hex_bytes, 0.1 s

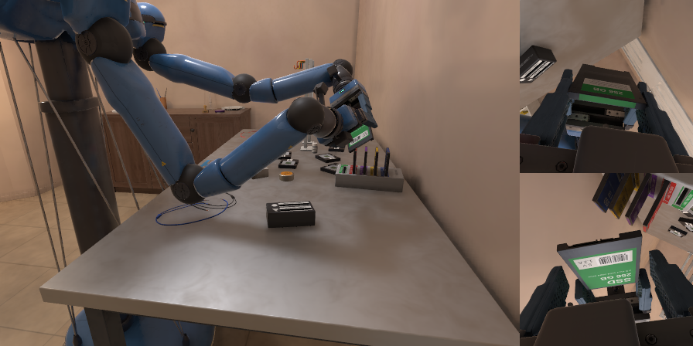R 240 160 769, 67 31 67, -69 60 41, 86. L 251 139 816, 0 56 -83, 68 -60 -41, 69. Base. Camera 349, -1 32 95, 100 3 0

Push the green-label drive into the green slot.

8047E07968078138241647FA7FC7FA7FB81981E5F9800800800
